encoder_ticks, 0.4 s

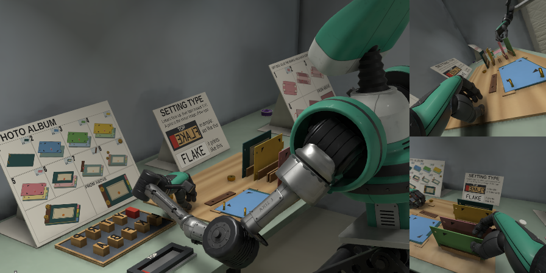R joints 120 130 -114 134 103 -43 8, 369 -344 896, 13 55 -82, 99 -7 11, 15, tips 15 32 124, 24 62 126, 6 62 125, -11 40 66, -22 39 60. L joints 43 30 -29 82 101 -68 -60, 540 70 805, -4 -51 -86, -25 84 -49, 12, tips 15 -34 124, 21 -61 126, 4 -61 125, -12 -61 122, -28 -64 109. Torso joints 190. Base. Camera -425 1378 1522, 55 -78 -31, -82 -57 0
3409,3523,748,3568,3216,1557,2140,15,15,32,124,24,62,126,6,62,125,-11,40,66,-22,39,60,2534,2394,1717,2978,3195,1270,1361,12,15,-34,124,21,-61,126,4,-61,125,-12,-61,122,-28,-64,109,190,0,0,2048

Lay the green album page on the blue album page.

3405,3519,733,3564,3211,1573,2133,14,15,32,125,24,61,125,6,62,125,-10,40,67,-21,39,60,2531,2391,1715,2969,3192,1269,1354,33,12,-12,126,21,-61,126,4,-61,126,-12,-61,122,-28,-64,109,189,0,0,2048
